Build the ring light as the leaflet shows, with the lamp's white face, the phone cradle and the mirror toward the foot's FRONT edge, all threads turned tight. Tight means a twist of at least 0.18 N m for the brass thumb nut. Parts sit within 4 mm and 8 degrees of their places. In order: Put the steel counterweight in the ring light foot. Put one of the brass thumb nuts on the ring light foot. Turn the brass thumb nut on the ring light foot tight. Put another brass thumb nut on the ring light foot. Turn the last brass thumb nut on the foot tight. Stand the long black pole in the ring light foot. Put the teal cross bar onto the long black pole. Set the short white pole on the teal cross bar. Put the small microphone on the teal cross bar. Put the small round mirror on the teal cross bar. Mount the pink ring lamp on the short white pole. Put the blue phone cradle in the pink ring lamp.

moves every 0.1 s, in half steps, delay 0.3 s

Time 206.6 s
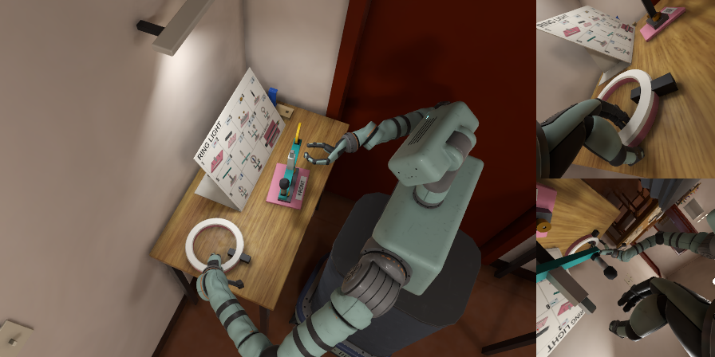C560 R533774433404501526474501404024t513521605i520558606m506557605e649777470 L460838357501600500520500402035t513484604i520437606m505436605e506775279

Lt500497500i500506500m500505500
Lt500497500i500501500m500505500
Lt500496500m500505500
Lt500499500m500505500
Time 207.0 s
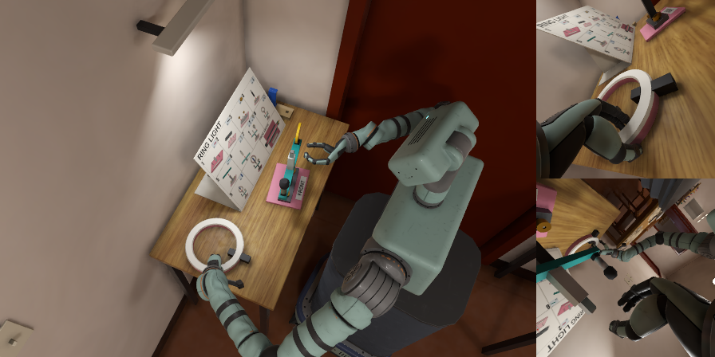C560 R533774433404501526474501404024t513521605i520558606m506557605e649777470 L460838357501600500520500402027t513481604i520442606m505441605e506775279

Lt500497499i499504499m500502499
Lt501488497i499509498m500506497
Lt502479493i498512496m500509495
Lt502478492i498511496m499510495
Lt502478493i498511497m499511496
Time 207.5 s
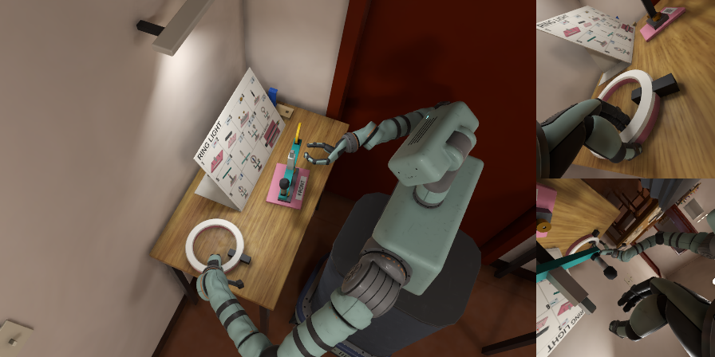C560 R533774433404501526474501404024t513521605i520558606m506557605e649777470 L460838357501600500520500402022t513479604i520445605m505445606e506775279

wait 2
Li499511496
hold
L501484502
L503460500
L502444499
L502438499
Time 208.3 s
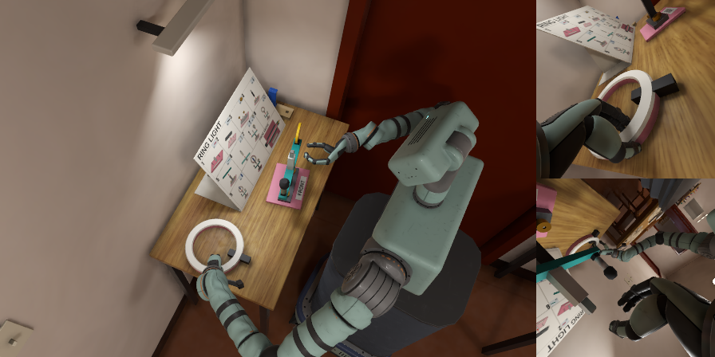C560 R533774433404501526474501404024t513521605i520558606m506557605e649777470 L460838357501600500520500402019t513478604i520447605m505447605e506775279

L502450499
L502474499
hold
hold
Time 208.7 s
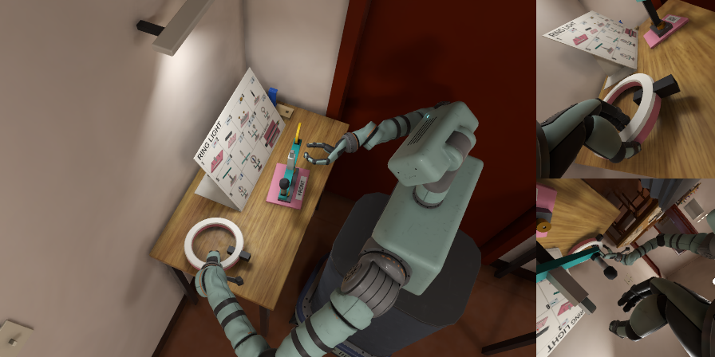C560 R533774433404501526474501404024t513521605i520558606m506557605e649777470 L460830357501600500520500402019t513477604i520446605m505446606e504770276

L501496502
Rt500495500i500504500m500505500 L507484505504494507500
Rt500489500i500510500m500511500 L517462514507484518500
Rt500487500i500512500m500513500 L525446521509478524500e522506476
